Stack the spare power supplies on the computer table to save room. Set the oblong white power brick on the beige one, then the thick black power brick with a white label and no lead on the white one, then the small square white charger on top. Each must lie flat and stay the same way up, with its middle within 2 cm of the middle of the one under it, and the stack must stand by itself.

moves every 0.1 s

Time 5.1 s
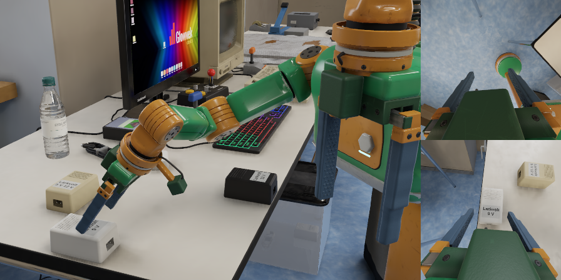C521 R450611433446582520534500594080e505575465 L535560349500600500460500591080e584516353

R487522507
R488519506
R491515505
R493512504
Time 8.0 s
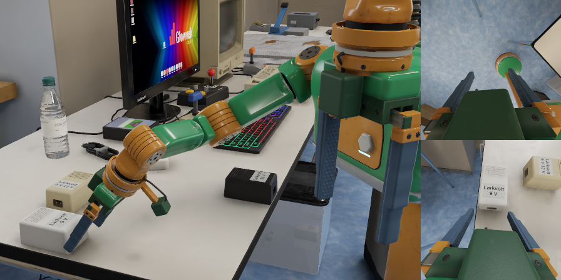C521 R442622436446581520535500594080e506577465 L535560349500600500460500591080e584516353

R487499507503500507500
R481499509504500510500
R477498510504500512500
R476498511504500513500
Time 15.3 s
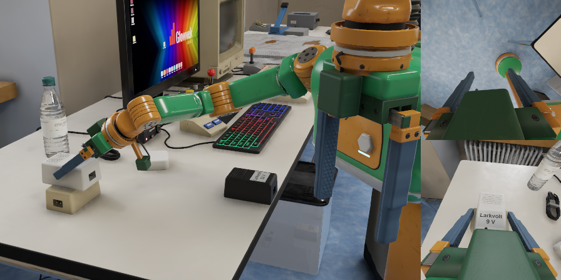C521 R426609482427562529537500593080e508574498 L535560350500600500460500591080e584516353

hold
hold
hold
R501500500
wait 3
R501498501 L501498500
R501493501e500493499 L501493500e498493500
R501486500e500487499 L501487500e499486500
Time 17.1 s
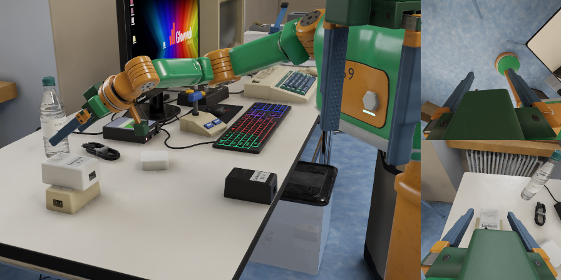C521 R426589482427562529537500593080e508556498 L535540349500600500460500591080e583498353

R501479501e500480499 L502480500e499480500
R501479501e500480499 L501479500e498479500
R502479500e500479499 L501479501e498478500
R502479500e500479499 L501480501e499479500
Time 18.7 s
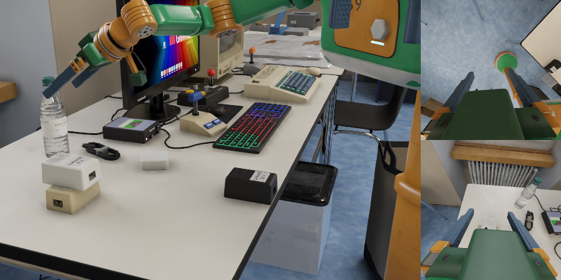C521 R426565482427562529537500593080e508531498 L535517350500600500460500591080e584473353

R509503501
R518508501
R530514502500500499500
R539519502
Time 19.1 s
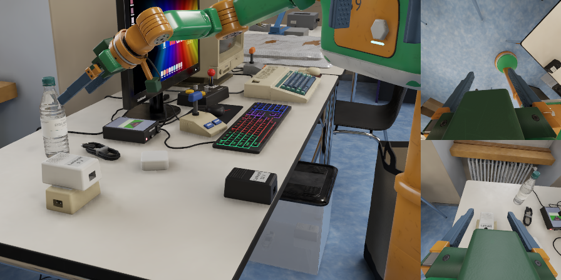C521 R432568482427562529537500593080e511532502 L535517349500600500460500591080e584473353

R547523502499500498500
R551525503
R552525503499500497500
R552525503
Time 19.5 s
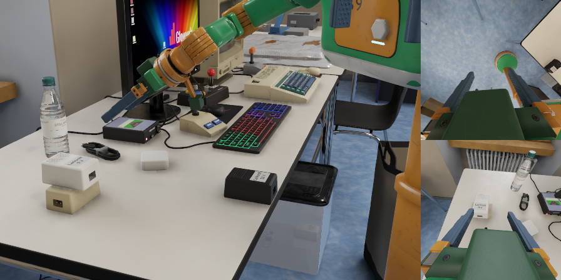C521 R456579483428564527536501593080e519533512 L535516350500600500460500591080e584473353

R553523503500501497500
R554523502500501497500
R554521503499500497500e513503507
R554520503e513504506
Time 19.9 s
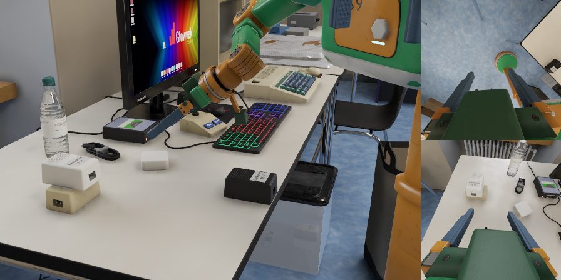C521 R478588484429566526535501594080e526535516 L535517350500600500460500591080e584473353

R555519503500501497500
R555519503500501497500
R555519503
R556519503499500498500
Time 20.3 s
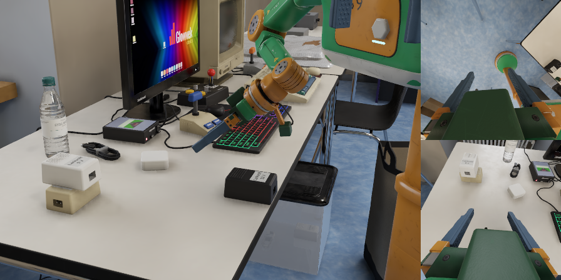C521 R498595485431567526535500593080e533539517 L535516350500600500460500591080e583473353

R556519503499500497500
R554519503
R551520503500501498500e533514497
R546520502500500498500e538509498
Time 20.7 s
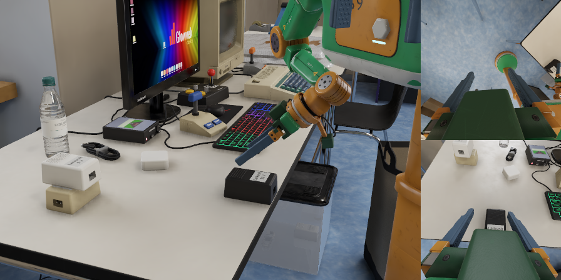C521 R522603486432569525535501594080e546545516 L535516350500600500460500591080e583473353

R535517502500500498500e532504499
R524513502e520502499
R512507501
hold
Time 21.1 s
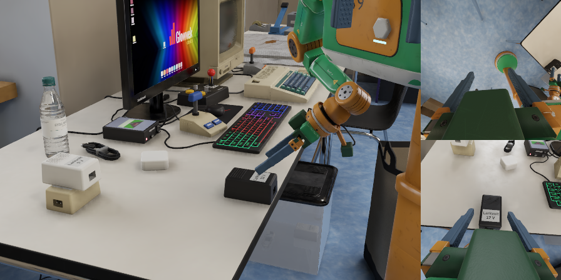C521 R531608486433570525535500594080e555547516 L535516349500600500460500591080e583472353

hold
R501501501500500499500
R501501501
R499505502
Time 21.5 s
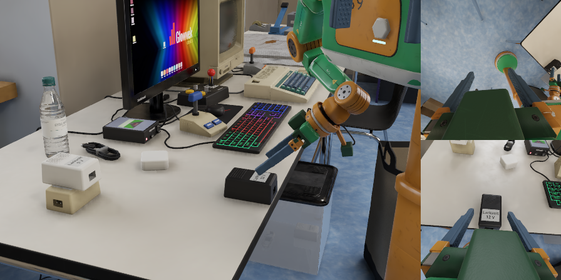C521 R531608486434570525535500594080e555547516 L535517349500600500460500591080e583472353

R496510504
R492516505
R490520505
R490521504
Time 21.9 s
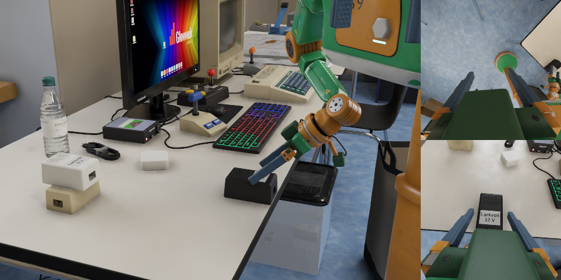C521 R527615488433570525535500594080e554548515 L535516349500600500460500591080e583472353

R492519503
R494515503
R496511502
R498506501
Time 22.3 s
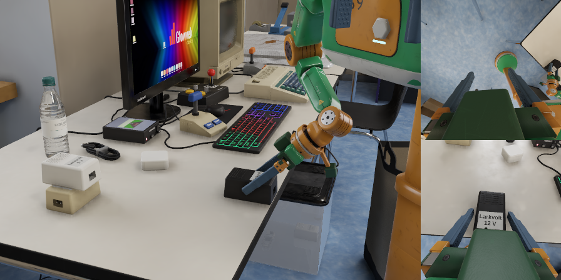C521 R524621489433570525535500594080e553549513 L535516349500600500460500591080e583472353

R500503501
hold
R501500501500500500460
R501499500500500500460
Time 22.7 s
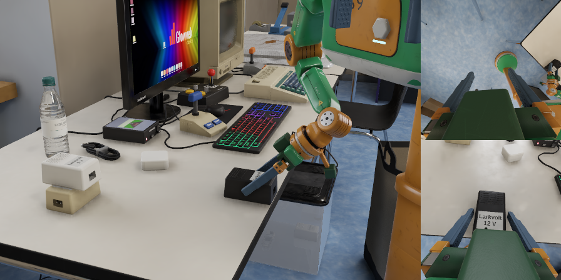C521 R524622489433570525535500594070e553549513 L535516349500600500460500591080e583472353

R501500500500500500460
R500500500500500500490
R500500500500500500490
R500500500500500500490
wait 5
R499493500
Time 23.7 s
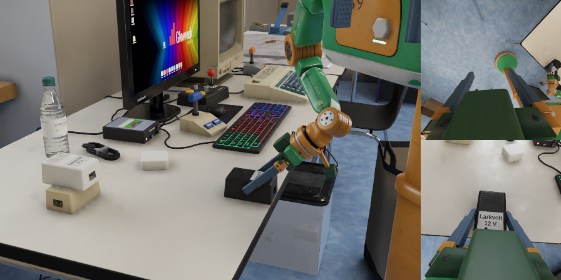C521 R524622489434571525535500594067e553549513 L535516350500600500460500591080e583472353

R498484500
R496473500
R492464500
R480460498e482486511
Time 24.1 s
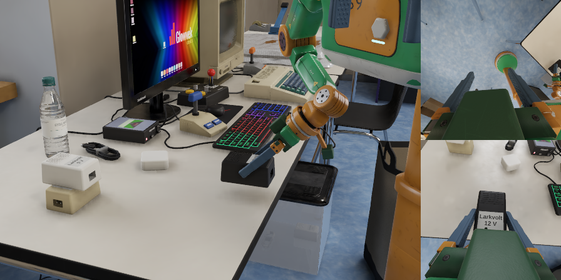C521 R521609489435572525535500594067e550545518 L535516350500600500460500591080e583472353

R467463498
R456471497500500502500
R450479496
R448482496
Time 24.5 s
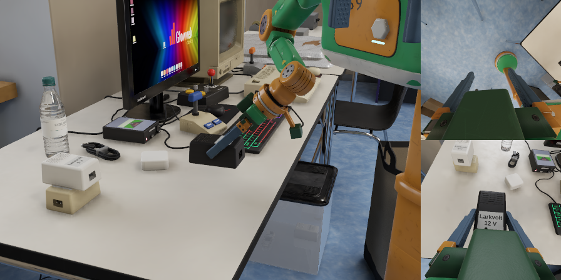C521 R502599488435572525536500593067e540539520 L535516350500600500460500591080e583473353

R449482496
R449482496500500502500
R448482496
R448483496
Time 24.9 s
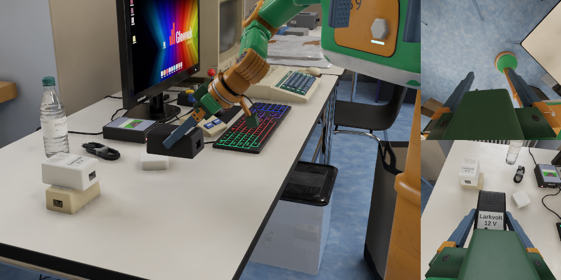C521 R482594486435572525536500593067e531535519 L535516350500600500460500591080e584473353

R448483496e482501488
R448485495500501502500e481503485
R448487495
R448489496
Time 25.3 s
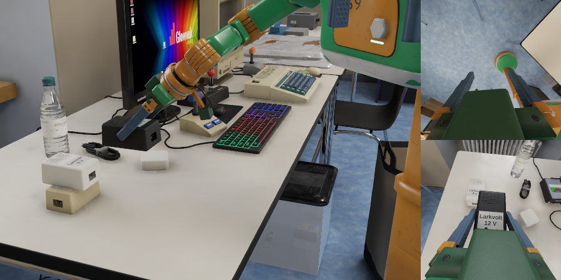C521 R459589485435572526537500593067e523536513 L535516350500600500460500591080e584472353

R448490496
R448492495500500502500
R450495495
R457500495
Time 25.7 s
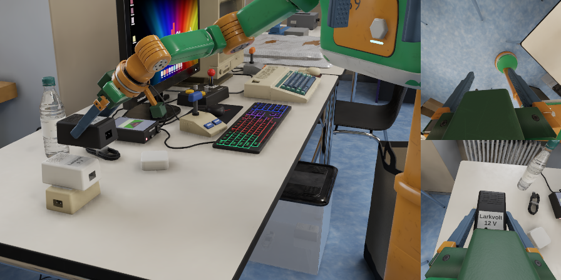C521 R433587483435572526537500593067e514539500 L534516350500600500460500591080e584472353

R467506496
R481510497
R493511498
R501507499
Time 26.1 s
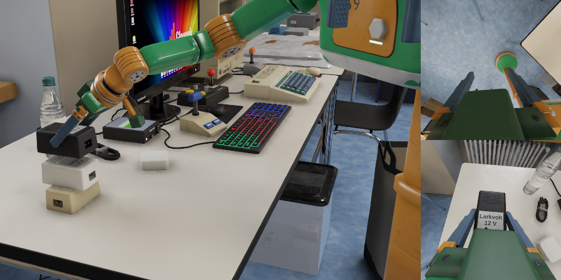C521 R425592482434571526537500593067e510539490 L534516350500600500460500591080e584472353

hold
hold
hold
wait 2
R502497499
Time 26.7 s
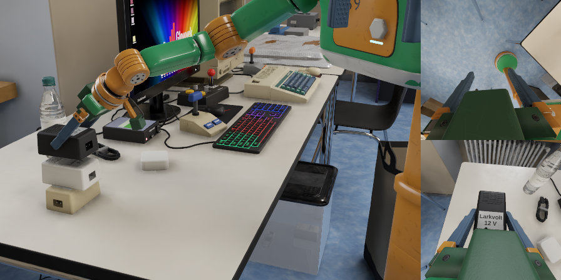C521 R425593483434571526537500593067e510539490 L535516350500600500460500591080e584472353

R502497498
hold
R503497499
hold
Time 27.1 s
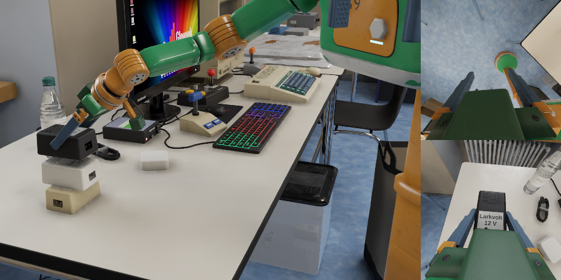C521 R425593482434571526537500593067e510539489 L535516350500600500460500591080e584472353

hold
R502499500
R502501499
R502502499
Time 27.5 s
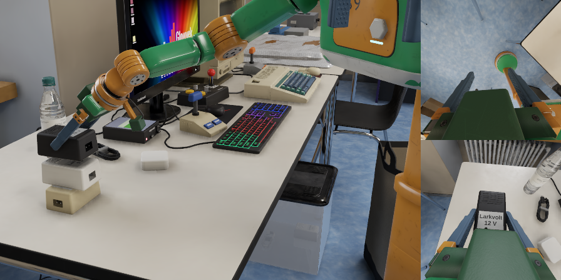C521 R425593482434571526537500593067e510539489 L535516350500600500460500591080e584472353

R502503499
R502503499
R502503499
R502502499
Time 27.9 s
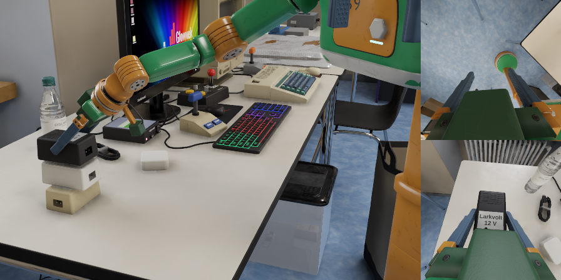C521 R425596482434571526537500593067e510540487 L535516350500600500460500591080e584472353

R502501500
R503501500
R503501499
R503501499
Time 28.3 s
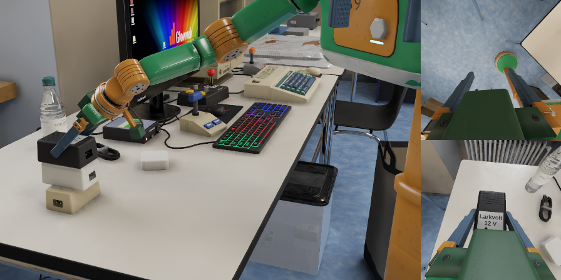C521 R425597482434570526537500593067e510540486 L535516350500600500460500591080e584472353

R502497500
R502497500
hold
hold
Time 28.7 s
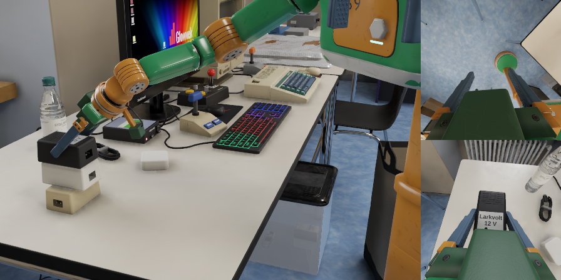C521 R425597482434571526537500593067e510540487 L534517350500600500460500591080e584472353

hold
hold
R502499500500501500513
hold
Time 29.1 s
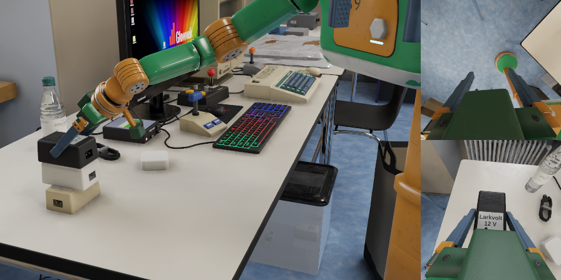C521 R425597482434571526537500593079e510540486 L535516350500600500460500591080e584472353

R502499499
hold
hold
hold
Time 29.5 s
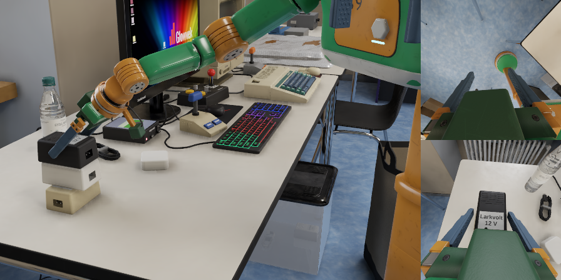C521 R425597482435571527538500593080e509540486 L535516349500600500460500591080e584472353

hold
hold
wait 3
R501500501
hold
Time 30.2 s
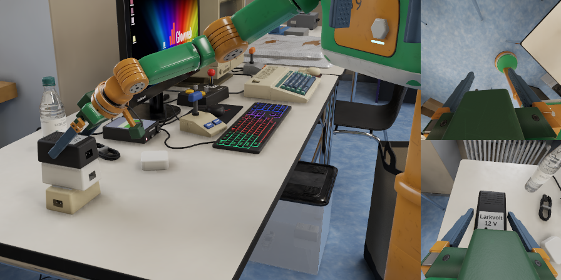C521 R425597482435571527538500593080e509540486 L535516350500600500460500591080e584472353

R502499501
hold
R502498500
R505493499
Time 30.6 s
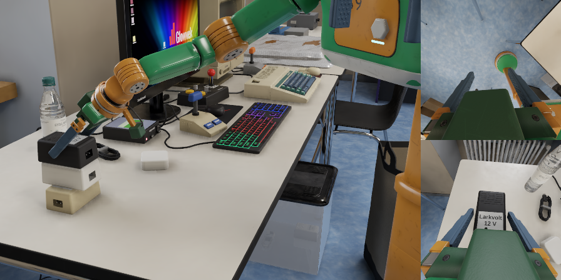C521 R425597482435571527538500593080e509540486 L535516350500600500460500591080e584472353

R509487497
R514479495
R519472496
R525473506500506499500
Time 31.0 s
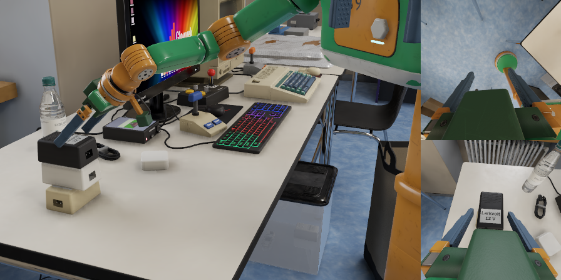C521 R429590480434571526538500593080e512540493 L535516350500600500460500591080e584472353

R529478519499514498500
R530487530498521497500
R529495537498525496500
R529501539498526496500
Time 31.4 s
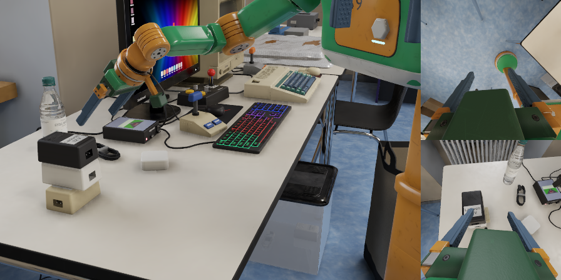C521 R442582491446574540560501580080e514539500 L535516350500600500460500591080e584472353

R529505539498526496500
R529510538498526497500e503499506
R529515536497526497500
R529518534497526497500
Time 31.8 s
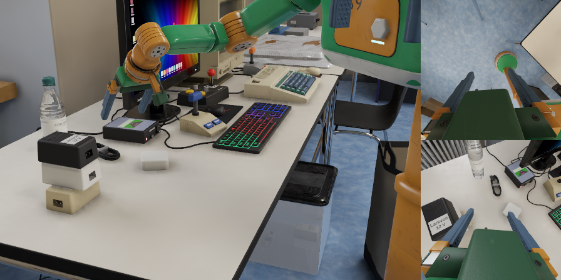C521 R453586507466578553585501553080e516539503 L535516350500600500460500591080e584472353

R528520533497526498500
R526517531497525498500
R524512529497522499500
R520506522497517499500
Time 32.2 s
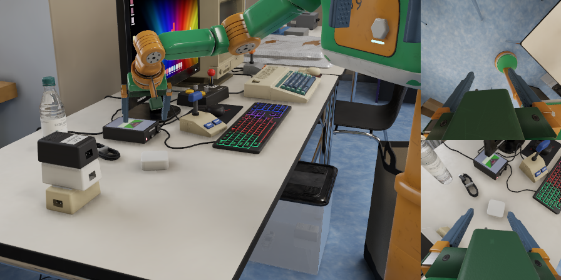C521 R462593518486581557597500524080e518540505 L535516350500600500460500591080e584472353

R515502516498512500500
R509500508
R504500503500502500500
hold
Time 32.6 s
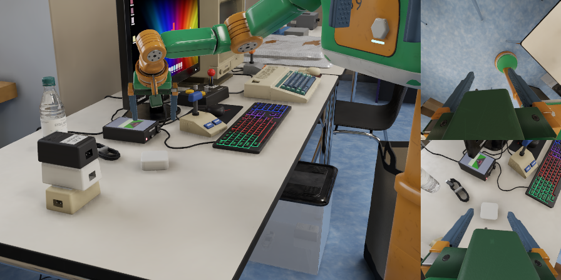C521 R467594524494582557600501510080e519540506 L535516350500600500460500591080e584472353

hold
hold
hold
R502501500 L502502500
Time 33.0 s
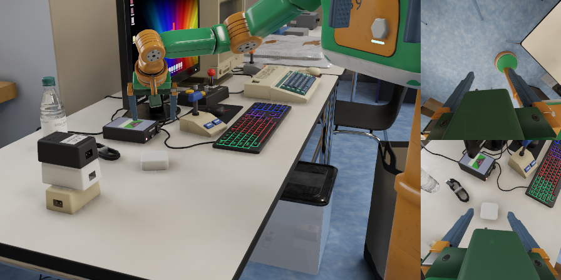C521 R467594524494582557600500510080e519540506 L535516350500600500460500591080e584472353

R502507500e498506499 L502507500e499507500
R501515499e498514499 L501515500e498515500
R501522499e498521498 L501523500e499521500
R501525500e499523497 L501526500e500523499
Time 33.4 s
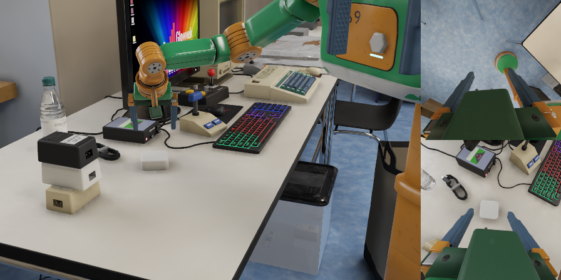C521 R467600524494582557600500510080e519545506 L535523350500600500460500591080e584478353

R501523500e499522498 L501524500e500522499
R502520500500500500500e499521499 L502521500e499521500
R502519500e499520499 L502520500e499521500
R501520500e499520499 L502519500e499521500
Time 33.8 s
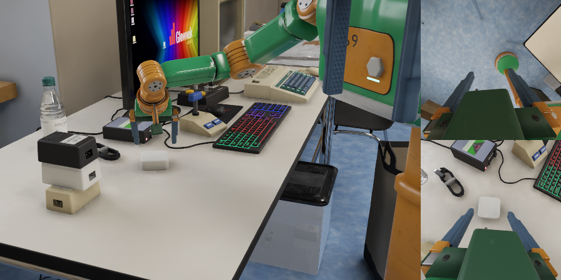C521 R467611524494582557600500509080e519554506 L535533350500600500460500591080e584487352

R501516500e499519500 L502516499e498519502
R501508500e499513501 L501509499e497513503
hold
hold
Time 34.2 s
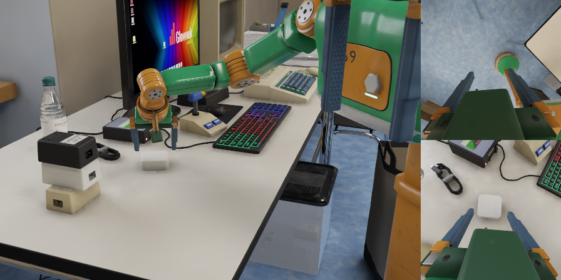C521 R467614524494582557600500510080e519559506 L535536350500600500460500591080e584493353

hold
hold
R500506504500499500500
R499512509
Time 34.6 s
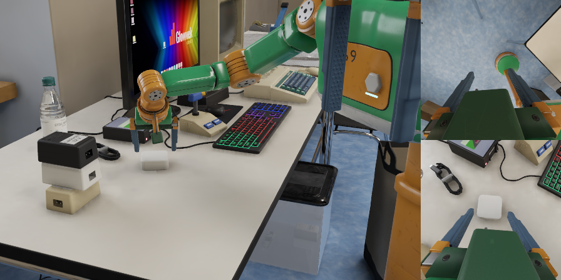C521 R467616525494582557599500510080e519559506 L535536349500600500460500591080e584492353

R499518513
R500521515
R500519513
R500513509
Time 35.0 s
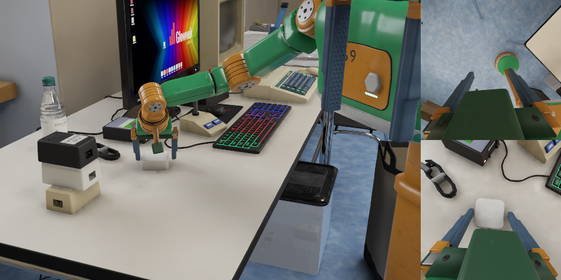C521 R467624531495582557599500510080e519561504 L535536350500600500460500591080e584492353

R500506504
R500502501
R501500500 L502500500
R501499500500499500460
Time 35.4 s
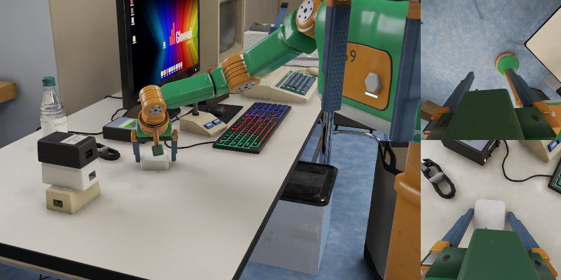C521 R466625532494582557599500510080e519561504 L535536350500600500460500591080e584492353

R501499500500499500460
R501500500500500500460
R501500499500500501490
R501500499500500501490
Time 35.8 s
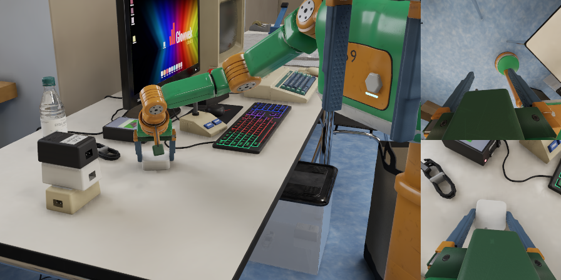C521 R466625532493582557599500511070e519561504 L535536350500600500460500591080e584492353

R501500500500500500490
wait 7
R501501500
hold
hold
hold
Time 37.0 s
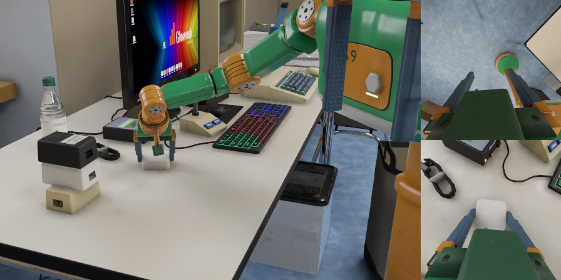C521 R466625532494582557599500511070e519561504 L535536350500600500460500591080e584492353

R500494499
R499486498
R498475497
R497465495501499500500
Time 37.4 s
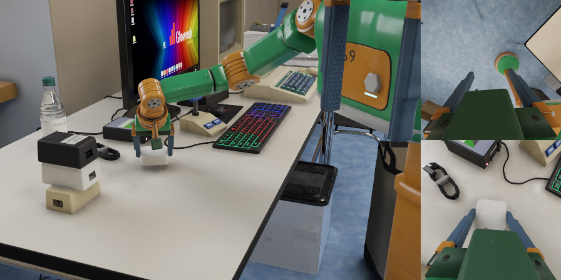C521 R465619531493582557599500511070e519559506 L535536350500600500460500591080e584492353

R494458490501495500500
R489453485500491500500
R484453480500485500500
R479455477501480500500
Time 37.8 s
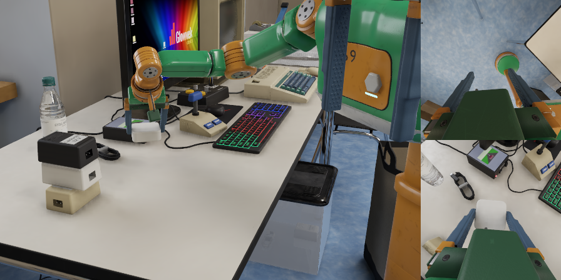C521 R460601525486582555597500524070e517554509 L535536350500600500460500591080e584492353

R477457473501477500500
R475459471500476500500
R473464467500475501500
R470470463500474501500
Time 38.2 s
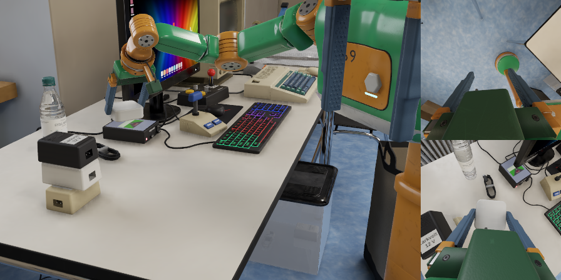C521 R449584513469582547583500555070e512549506 L535536350500600500460500591080e584492353

R467477460501474501500
R465484457500474501500
R465491456500475501500
R466495456500476501500
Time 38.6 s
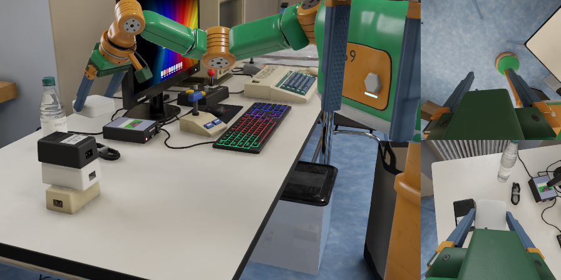C521 R435578496454582533558499581070e506546497 L535536350500600500460500591080e584492353

R472502462500480502500
R478508470500484502500
R487512482500490501500
R495513491
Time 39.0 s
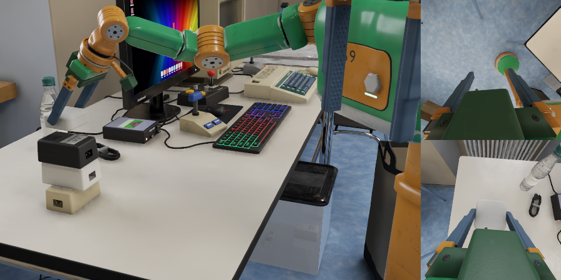C521 R425580484448582523539499592070e502545488 L535536349500600500460500591080e584492353

R500509497
hold
hold
hold
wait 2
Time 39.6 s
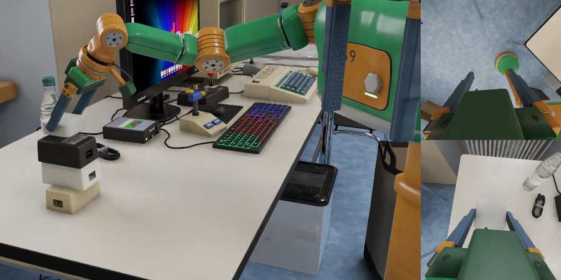C521 R424584482447582522537500593070e503546488 L535536350500600500460500591080e584492353

hold
R503498500
hold
R502499500
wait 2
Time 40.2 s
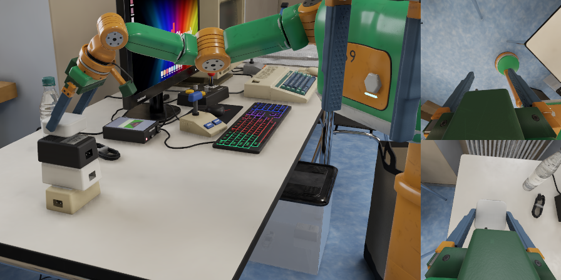C521 R424583482447582522537500593070e503546488 L535536350500600500460500591080e584492353

R502501500
R503504500
R503505500
R503504500
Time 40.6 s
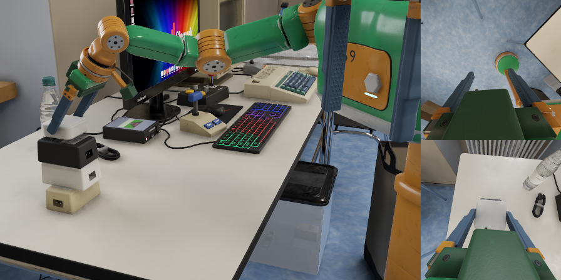C521 R425585482447582522537500593070e503547488 L535536350500600500460500591080e584492353

R503504500
R503504500
R502504500
R502503500
